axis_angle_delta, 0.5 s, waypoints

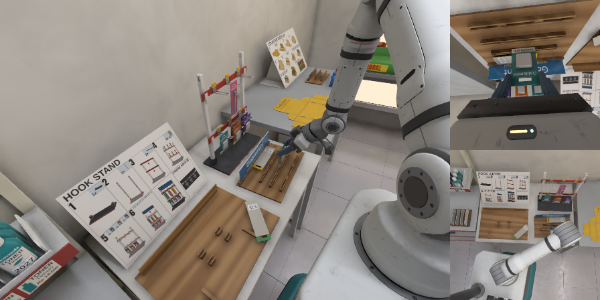R 458 -292 855, 64 13 -75, -20 98 0, 59. Base. Camera 155 319 1415, 56 -53 -64, -73 -68 -8

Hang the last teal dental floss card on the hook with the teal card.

position: 7.7 5.4 5.9; rotation: 0.04 -0.43 -0.90 2.0; gripper: 5.7
base: 0.0 0.0 0.0
